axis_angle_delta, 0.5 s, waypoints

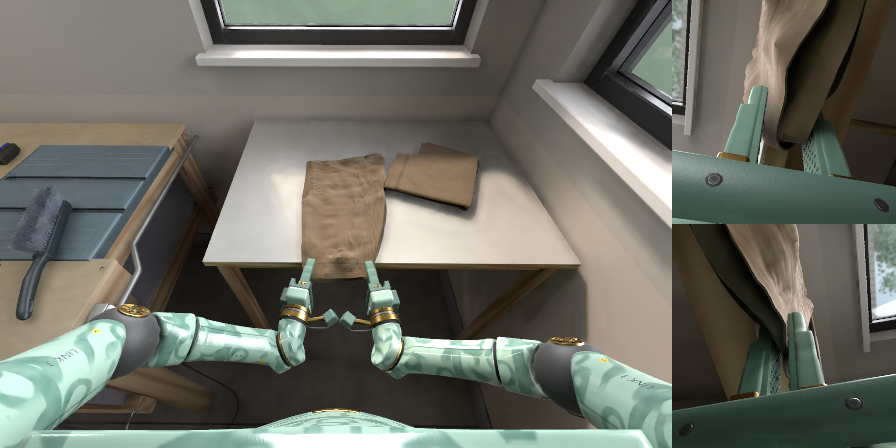R 471 -85 2, 99 15 -3, 3 2 100, 8. L 478 65 -8, 98 -20 -7, -7 1 -100, 26. Base. Head 0 50. Camera 111 -1 613, 64 0 -77, 0 -100 0

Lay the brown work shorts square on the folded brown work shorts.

right position: -0.6 0.0 0.2; rotation: -0.26 0.84 -0.48 0.1; gripper: 0.7
left position: -0.4 0.0 1.5; rotation: 0.17 -0.97 0.15 3.1; gripper: 1.6
base: 0.0 0.0 0.0
